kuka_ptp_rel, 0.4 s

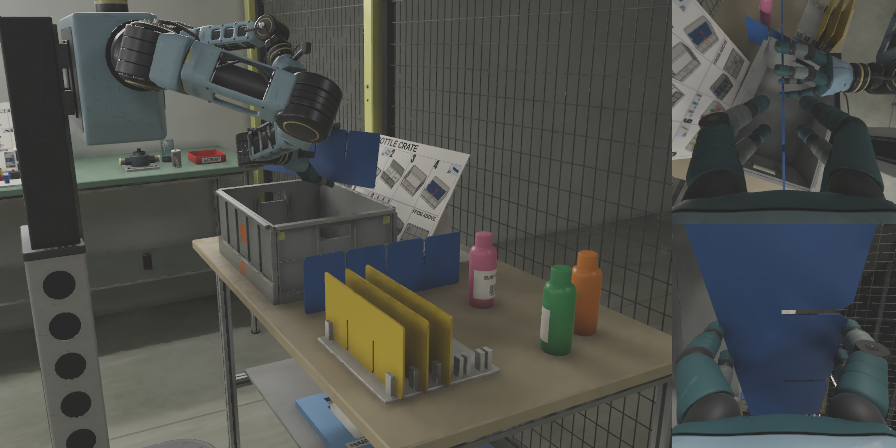R joints 72 35 -113 123 -27 -74 106, 494 -12 271, 92 34 -17, 16 6 98, 112, tips 18 -67 129, 19 66 131, -19 66 130, -19 -67 130. L joints 95 55 -88 108 -65 62 -107, 475 83 373, 8 -61 -79, -92 -34 18, 30, tips 19 23 131, 19 -23 131, -19 -23 131, -19 23 131. Torso joints 761. Base. Camera -138 -1371 525, 42 87 -27, 90 -44 -2

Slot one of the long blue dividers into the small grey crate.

R: GRIP(102.3)
L: PTP_REL {A1 -3.57, A2 -0.44, A3 -2.31, A4 1.87, A5 -4.74, A6 -4.74, A7 1.67}
L: GRIP(29.7)
